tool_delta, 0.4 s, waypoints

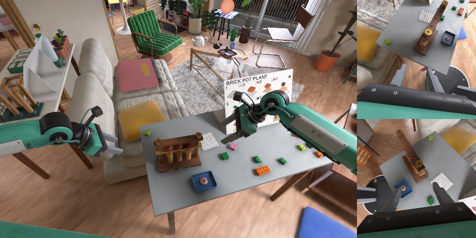R 179 534 424, -58 81 8, 15 1 99, 78. L -229 538 365, 49 82 30, 52 0 -86, 49. Base. Head 7 47. Camera 1550, 0 73 68, 100 0 0

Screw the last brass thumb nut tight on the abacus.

done
